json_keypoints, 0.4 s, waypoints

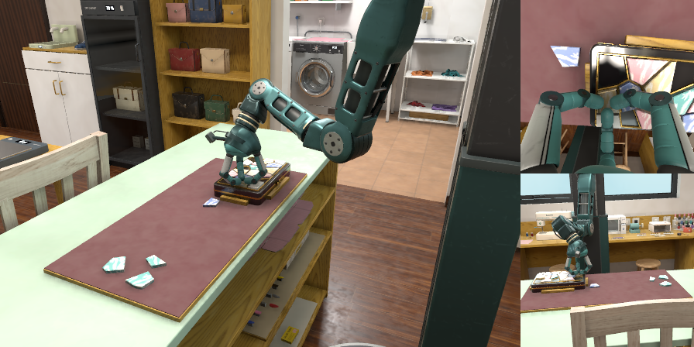R 431 -58 54, 2 0 -100, -40 -91 -1, 11, tips 0 -15 135, 12 7 134, -12 7 134. Base. Camera -40 799 506, 40 -83 -40, -90 -44 0
{"arm": {"points": [429.0, -58.4, 173.7, 437.4, -44.1, 53.9, 424.8, -72.5, 53.6], "thumb": [0.0, -14.6, 134.5], "index": [11.7, 6.8, 134.4], "middle": [-11.5, 6.7, 134.1]}, "base": [0.0, 0.0, 0.000]}

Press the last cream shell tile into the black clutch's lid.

{"arm": {"points": [420.9, -41.8, 194.3, 439.8, -11.8, 75.1, 423.5, -74.9, 74.5], "thumb": [0.0, -31.4, 137.0], "index": [26.8, 15.4, 136.5], "middle": [-26.7, 15.3, 136.3]}}
